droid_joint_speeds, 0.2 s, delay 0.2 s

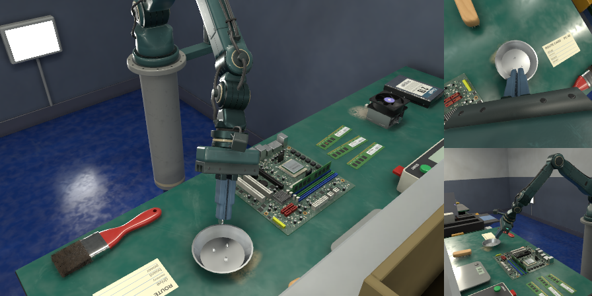R joints 12 50 91 20 6 -4, 588 -228 72, 41 -44 -80, -36 -88 30, 2. Camera 980 -556 604, -62 51 -60, 64 77 0

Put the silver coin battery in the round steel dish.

[0.01, 0.01, -0.01, 0.00, 0.00, 0.00, 1.00]
